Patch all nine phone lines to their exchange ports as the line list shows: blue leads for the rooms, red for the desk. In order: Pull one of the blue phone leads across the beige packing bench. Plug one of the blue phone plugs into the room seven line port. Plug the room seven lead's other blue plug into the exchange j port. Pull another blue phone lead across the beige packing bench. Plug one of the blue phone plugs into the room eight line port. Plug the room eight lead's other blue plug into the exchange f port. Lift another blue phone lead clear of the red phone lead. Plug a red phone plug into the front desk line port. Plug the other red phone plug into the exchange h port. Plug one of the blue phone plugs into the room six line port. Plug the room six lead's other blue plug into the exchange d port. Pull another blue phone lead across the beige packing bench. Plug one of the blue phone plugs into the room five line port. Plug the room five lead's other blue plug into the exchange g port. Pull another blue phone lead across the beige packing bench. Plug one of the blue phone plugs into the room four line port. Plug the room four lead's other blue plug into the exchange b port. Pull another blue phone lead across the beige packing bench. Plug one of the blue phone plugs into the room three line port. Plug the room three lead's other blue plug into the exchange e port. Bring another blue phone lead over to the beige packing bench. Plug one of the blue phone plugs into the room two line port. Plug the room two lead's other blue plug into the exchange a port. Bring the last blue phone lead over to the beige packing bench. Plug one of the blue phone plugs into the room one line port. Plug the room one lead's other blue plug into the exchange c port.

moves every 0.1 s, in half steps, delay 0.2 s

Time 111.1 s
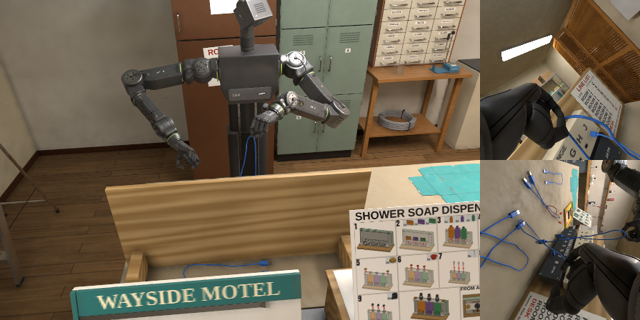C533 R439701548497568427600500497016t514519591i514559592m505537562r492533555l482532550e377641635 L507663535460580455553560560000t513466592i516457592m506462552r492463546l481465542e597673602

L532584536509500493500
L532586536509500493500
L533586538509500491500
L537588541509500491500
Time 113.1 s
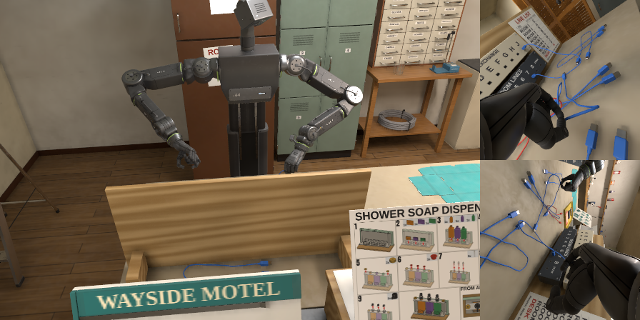C533 R440701548497568427600500497016t514519591i514559592m505537562r492533555l482532550e377641635 L549737583492599492566511575000t514466592i516457592m506462552r492463546l482465543e625672647

L544550552511500491500
L532534536507500493500t503488492m500500501
L518518520t502493494i501505495m500501502r500501502l500500501
Lt501505499i499493499m499501503r500500504l500501502
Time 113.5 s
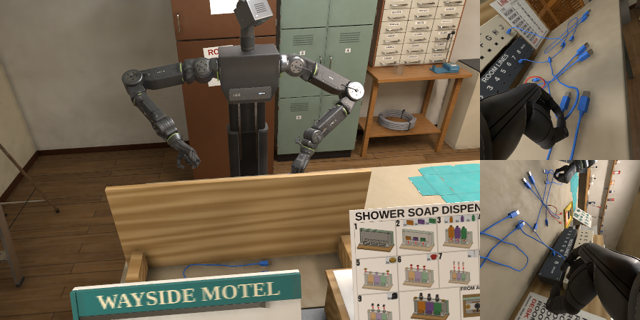C533 R440701548497568427600500497016t514519591i514559592m505537562r492533555l482532550e377641635 L558747593499600499566502575000t514466592i516457592m506462552r491464546l481465543e627669651

Lt500513499i498485500m499501508r501502507l501502506
Lt500515500i498484500m500501505r500501505l501501504
Lt500511500r500501503
Li499496500m500500504r500500502l500500501
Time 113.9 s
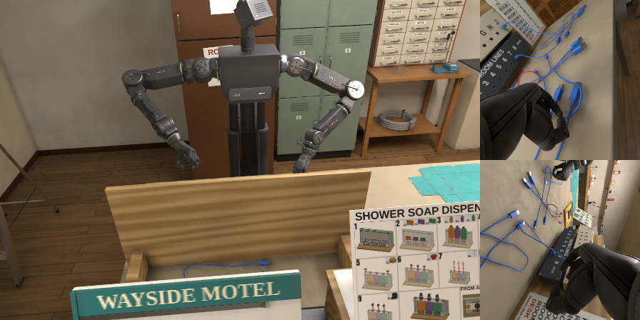C533 R440701548497568427600500497016t514519591i514559592m505537562r492533555l482532550e377641635 L560749594500600500566500575005t514473591i515448592m505463558r492465552l482467547e627669652

Lt500501500i500499500l500500501
hold
Ll500500501
Lr500501501
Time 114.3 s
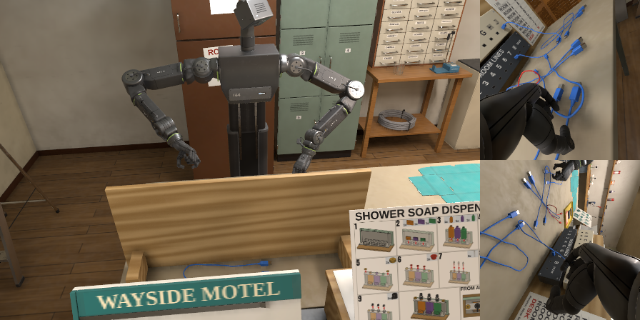C533 R440701548497568427600500497016t514519591i514559592m505537562r492533555l482532550e377641635 L560749594500600500566500575016t514481591i514440591m505464562r492465554l482466549e627669652

L500500502
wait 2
R518504504500502500500 L500488502l501501501
R537510507500504500500 L500474502
R571518513500506500500 L502450498500500498500
R595522516500510500500e520578468 L507430493499502496500
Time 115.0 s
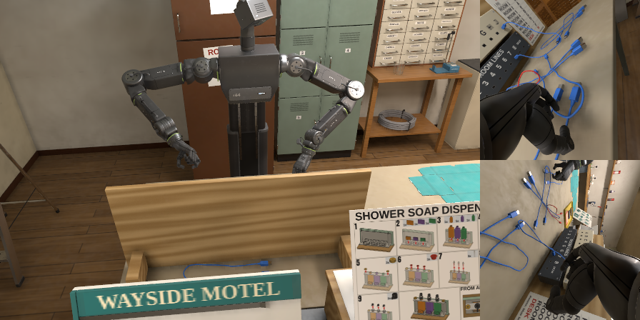C533 R441702549497568427600500496016t514519591i514559592m505537562r492533555l482532550e378643634 L559748594500600500566500575016t514481591i514440591m505463563r492466555l482467550e627668652

R619528517498514500500 L521416474488502486500e521448491
R633530517498518500500 L539410450475504475500
R643532518498520500500 L553412428464506465500
R649534519498518500500 L563416413459506459500
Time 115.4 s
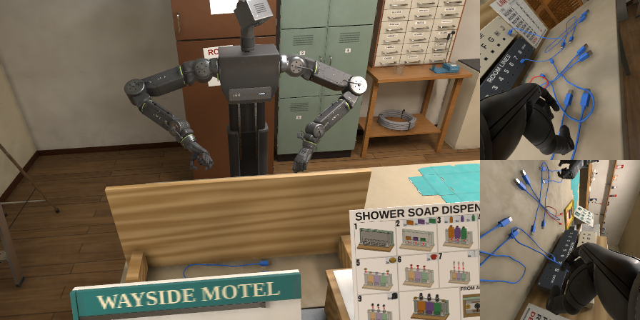C533 R458706551493569428600501491016t514519591i514559592m505537562r492533555l482532550e383660627 L562736592505600496567500575016t514481591i514440591m505463563r492466555l482467550e631660651

R651536521498518500500 L568420408457506456500
R652536523498518500500 L570422406455506454500
R652536523500518500500 L568424408455506454500
R652536523500516500500 L566428412455506456500
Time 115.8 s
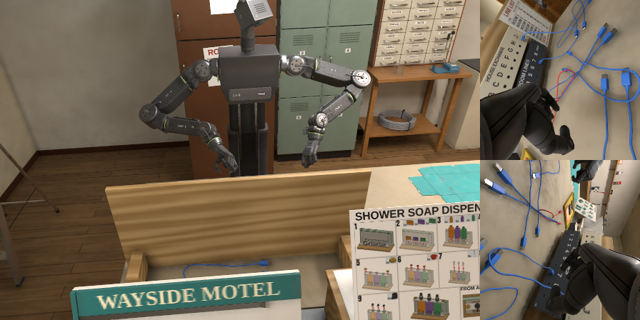C533 R483713554485568429598500479016t514519591i514559592m505537562r492533555l482532550e403686620 L574721576528592472569500572016t514481591i514440591m505463563r492466555l482467550e632655649

R652538523500516500500 L554440426464506463500
R652538523498516500500 L539456446473504472500
R650536525498514502500 L522474471484502484500
R642534524500514502500e653528503
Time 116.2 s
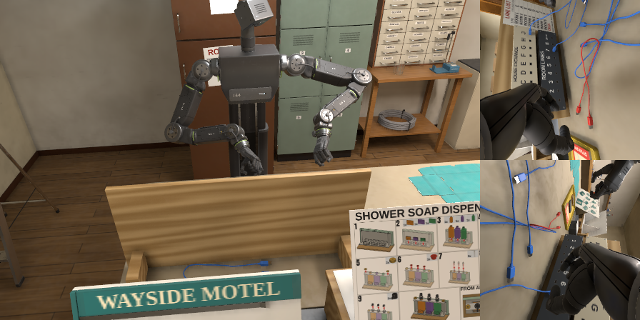C533 R509719557477569431595500468016t514519591i514559592m505537562r492533555l482532550e431702619 L585709560547574451572500569016t514481591i514440591m505463563r492466555l482467550e632654648

R618528521500510500500
R587522515500508500500
R549514508
R522508505 L496498501
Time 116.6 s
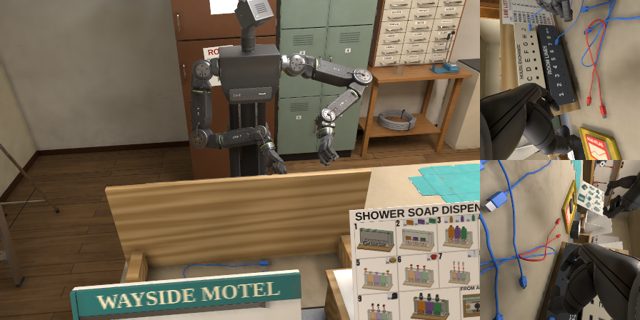C533 R532725561471568433592500460016t514519591i514559592m505537562r492533555l482532550e454706620 L588707558550569448572500569016t514481591i514440591m505463563r492466555l482467550e632654648

R506502503
hold
hold
hold
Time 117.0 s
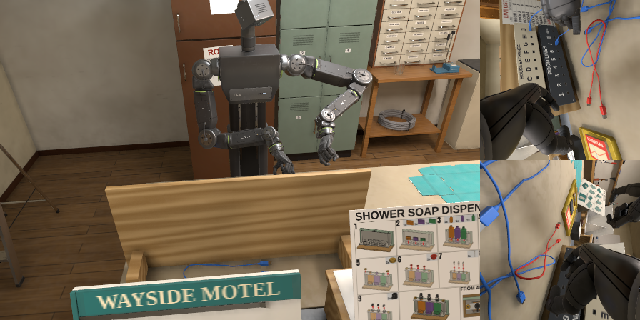C533 R536726561470568434591500459016t514519591i514559592m505537562r492533555l482532550e457706620 L587707558550569447572500569016t514481591i514440591m505463563r492466555l482467550e632654648

hold
hold
R494500501 L496498501
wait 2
R498498502
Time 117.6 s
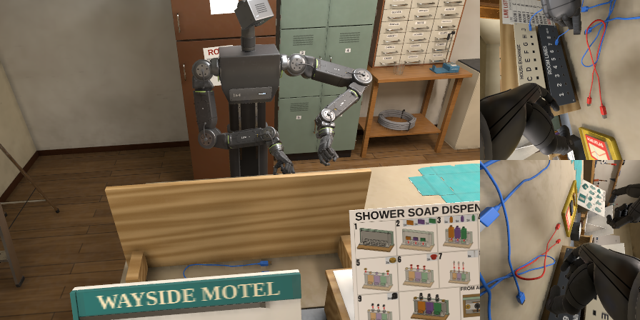C533 R536727561470568433591500459016t514519591i514559592m505537562r492533555l482532550e457706620 L587707557550569447572500569016t514481591i514440591m505463563r492466555l482467550e632654648

hold
L498498502
B502499500
B510494500
B524486500
B535478500
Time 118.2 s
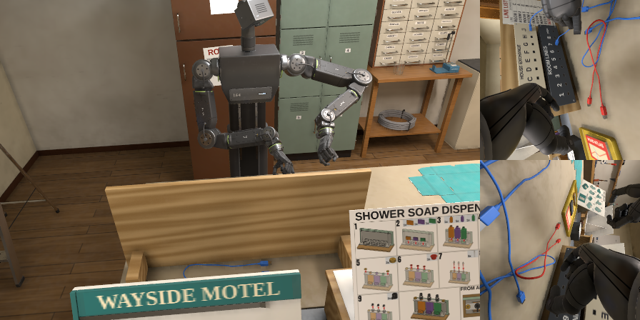C533 R536726560470568433591500459016t514519591i514559592m505537562r492533555l482532550e456706618 L587707557550569447573500569016t514481591i514440591m505463563r492466555l482467550e631654646

B539476500
B535478500
B525485500
L506494515498500500500 B511493500
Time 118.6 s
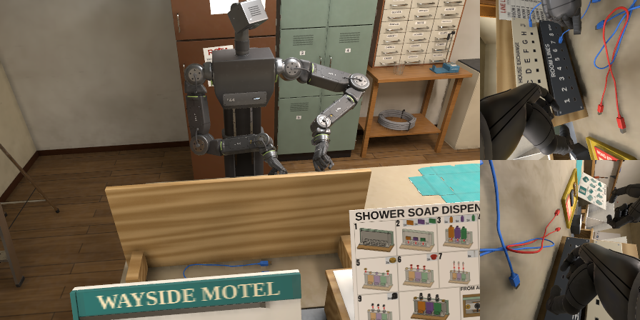C533 R526727543470569434591500459016t514519591i514559592m505537562r492533555l482532550e447706603 L577707539550569448573499569016t514481591i514440591m505463563r492466555l482467550e623655630

L506494517
hold
hold
hold
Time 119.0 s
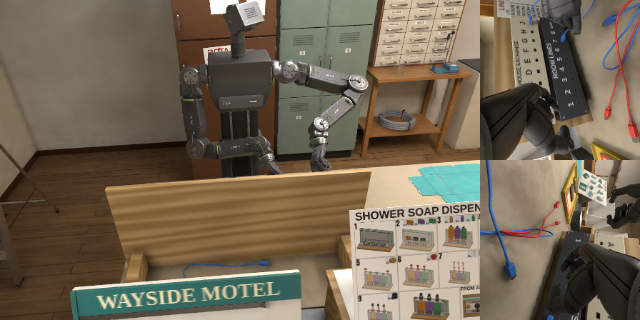C533 R526726542470568433591500459016t514519591i514559592m505537562r492533555l482532550e446706600 L577706539550568447573500569016t514481591i514440591m505463563r492466555l482467550e621654628

hold
hold
hold
hold
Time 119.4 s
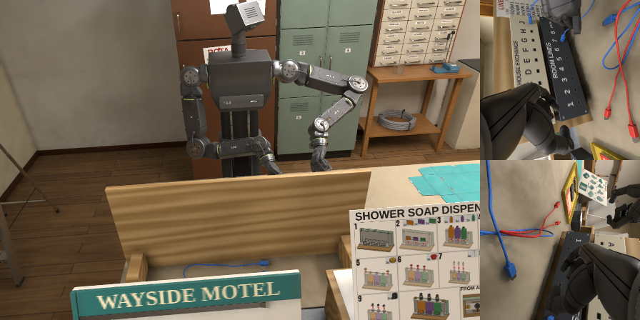C533 R525727541470568434591500459016t514519591i514559592m505537562r492533555l482532550e446706600 L576707537550569447573499569016t514481591i514440591m505463563r492466555l482467550e621654627

hold
hold
hold
R498508502
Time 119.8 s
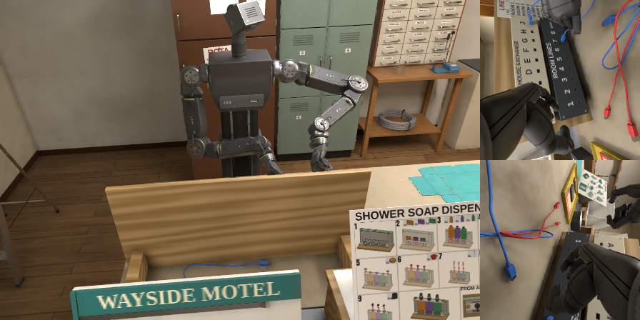C533 R525727541470568433591500459016t514519591i514559592m505537562r492533555l482532550e446706600 L576707537550568447573500569016t514481591i514440591m505463563r492466555l482467550e621654627

R498518504
R498538502
R498556502
R496570499
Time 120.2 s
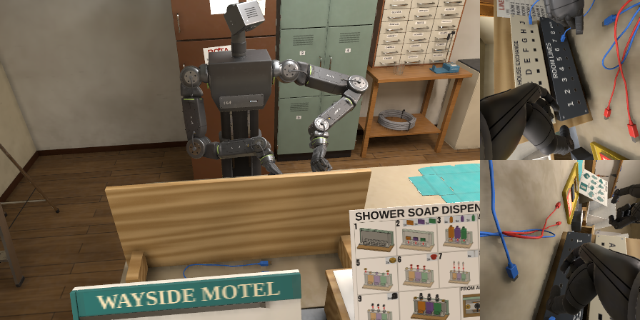C533 R525730541470568433591500459016t514519591i514559592m505537562r492533555l482532550e446706601 L576707537550568447573500569016t514481591i514440591m505463563r492466555l482467550e621654627

R496570499
R496556501
R498540502
hold
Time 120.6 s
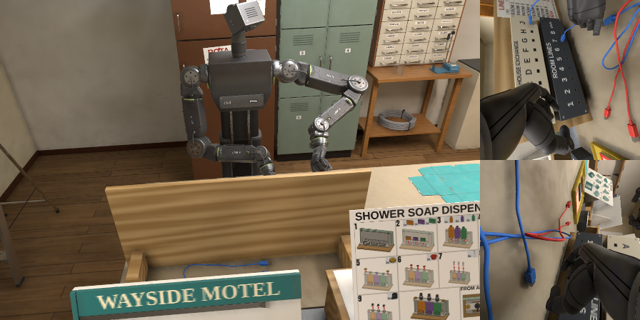C533 R525741541470568433591500459016t514519591i514559592m505537562r492533555l482532550e446707603 L576707537550568447573500569016t514481591i514440591m505463563r492466555l482467550e621654627

R500508502
hold
hold
hold
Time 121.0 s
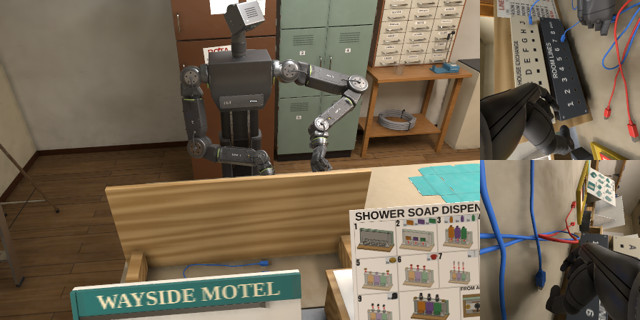C533 R525744541470568433591500459016t514519591i514559592m505537562r492533555l482532550e446707603 L576707537550568447573500569016t514481591i514440591m505463563r492466555l482467550e621654627

R494508497500502500500
R493522493500506500500
R493536489
R493544489498506500500
R495540493
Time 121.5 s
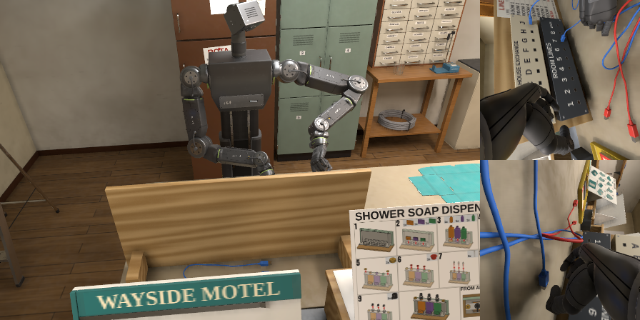C533 R524747540468568434590500457016t514519591i514559592m505537562r492533555l482532550e447707604 L576707537550568447573500569016t514481591i514440591m505463563r492466555l482467550e621654627

R496528498
hold
R498504502500500498500
hold
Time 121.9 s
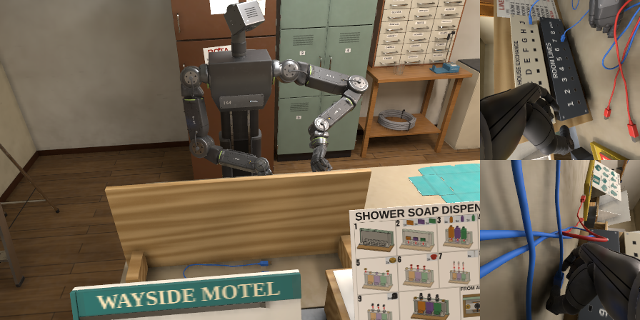C533 R524753539467568434590500455016t514519591i514559592m505537562r492533555l482532550e449708604 L576707537550568447573500569016t514481591i514440591m505463563r492466555l482467550e621654627

hold
hold
Rt501505500i501495500
hold
Ri501495500
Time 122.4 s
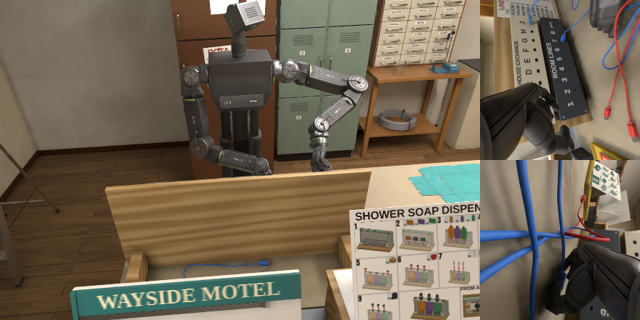C533 R524753539468568434590499455015t514520591i514558592m505537562r492533555l482532550e449708604 L576707537550568447573500569016t514481591i514440591m505463563r492466555l482467550e621654627

Ri500495500
Rt500501500i500495500
Rt500502500i500495500
Rt500503500i500496500
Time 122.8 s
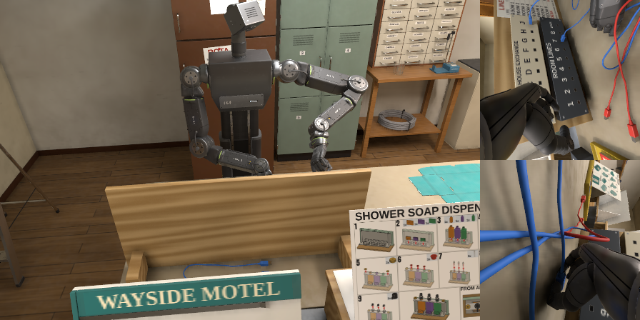C533 R524753539468568434590499455007t514524591i515552592m505537562r492533555l482532550e449708604 L576707537550568447573500569016t514481591i514440591m505463563r492466555l482467550e621654627

Rt500499499i500499499
Rt501508496i502492495m500500499r500500499l501500499
Rt502516491i504484489m500500497r500500498l501500498
Ri503485490
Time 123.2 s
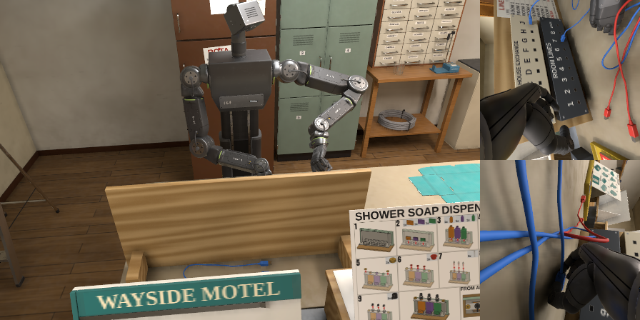C533 R524753539468568434590499455005t514525590i515549592m505537562r492533555l482532550e449708604 L576707537550568447573500569016t514481591i514440591m505463563r492466555l482467550e621654627

Rt501511495i502489494m500500497r500500497l501500498
Rt501508496i502491495m500500497l501500498
Rr500500498
Rm500500497r500500498l500500498
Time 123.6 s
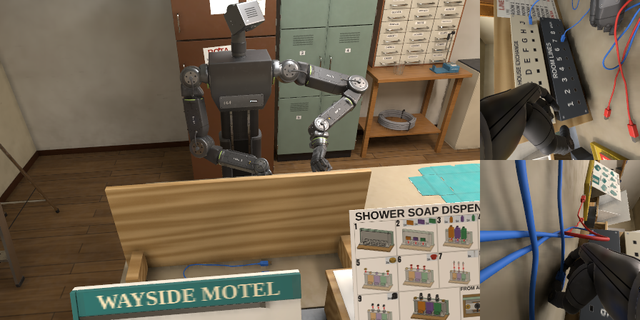C533 R524753539468568434590499455004t515526590i516549592m505537558r492533552l483533547e449708604 L576707537550568447573500569016t514481591i514440591m505463563r492466555l482467550e621654627

hold
Rt501507497m500500497r500500498l500500498
Rr500500498
R498494502i501492496m500500498l500501498
R498482502m500501498r500501498
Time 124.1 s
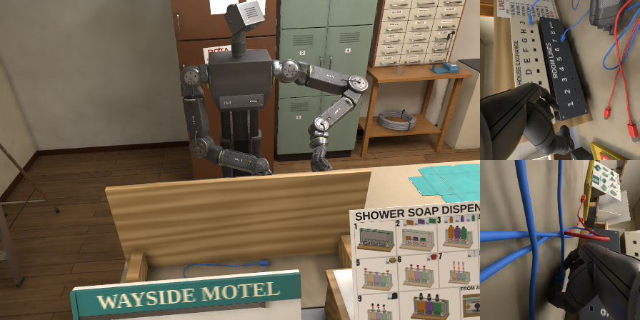C533 R524753539468568434590499455004t515526590i516549592m505537554r492533550l482533545e449708604 L576707537550568447573500569016t514481591i514440591m505463563r492466555l482467550e621654627

R490462499500496500500
R475436493500490500500e457494476
R444428481500478500500e412486461
R408436466500462500500t500509496i501491494r499501500l500501500e364468446
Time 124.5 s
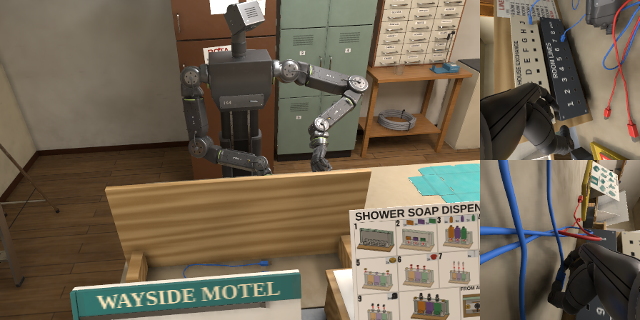C533 R523748538469568434590500457005t515526590i516549592m505538553r492534548l482534543e445707603 L577707537550568447573500569016t514481591i514440591m505463563r492466555l482467550e621654627

R379450454500448500500t501511495i502489493e328442438
R363460448500440502500t501512494i502488492e317410431
R373468440500444500500t502516491i503484489r500501499l500501499
R396476426500454500500t502519489i502482487
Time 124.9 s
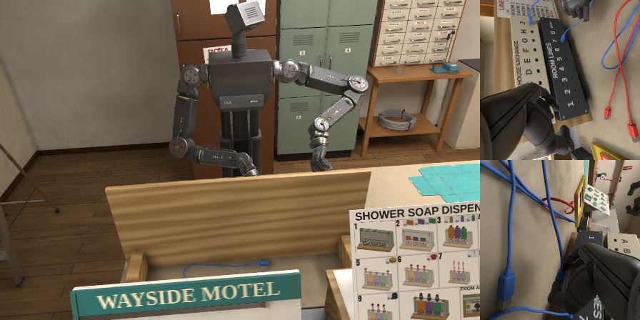C533 R506738531488568428599500483005t515526590i517549591m505538552r491535548l482534543e419699593 L576707537550568447573500569016t514481591i514440591m505463563r492466555l482467550e621654627

R430486415502470498500t503520489i503481486r500501499
R461494408t503522488i504479486
R485500411500494500500t503522487
R496502419500498500500
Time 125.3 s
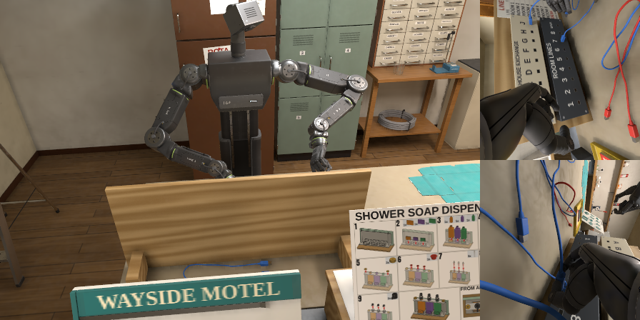C533 R493736517503568427600500505005t515526591i515549592m505538552r491536547l482535542e406683581 L576707537550568447573500569016t514481591i514440591m505463563r492466555l482467550e621654627

R500502434
R500502452
R500500470
Rt501519489i504483488r500501500
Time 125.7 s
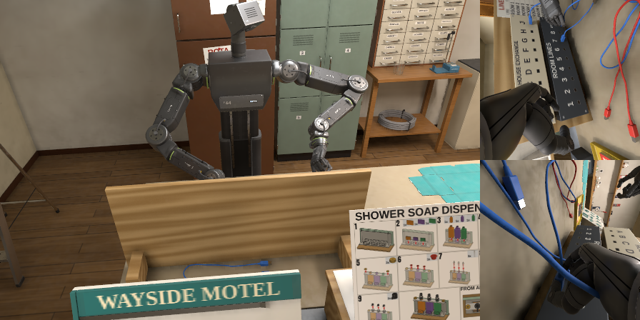C533 R493736505504568427600500506004t516526591i515548592m505538552r491536547l482535542e411678573 L576707537550568447573500569016t514481591i514440591m505463563r492466555l482467550e621654627

Rt501514492i503487491m500501499r500501499
Rt500511494i502490493
hold
Rm500500501
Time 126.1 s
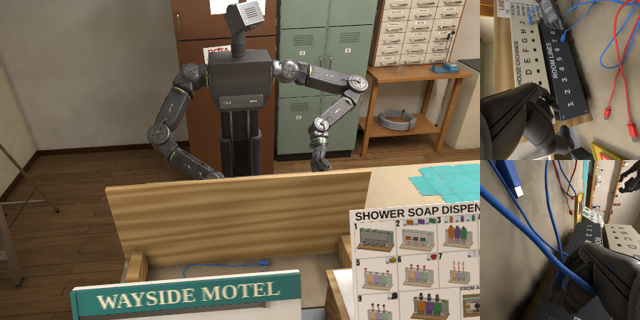C533 R493736503504568427600500506005t516526591i515549592m505538552r492537546l482535542e412677572 L576707537550568447573500569016t514481591i514440591m505463563r492466555l482467550e621654627

R498500502498498500500
R500500500492494499500
R500500498488492500500
R500500498484490500500
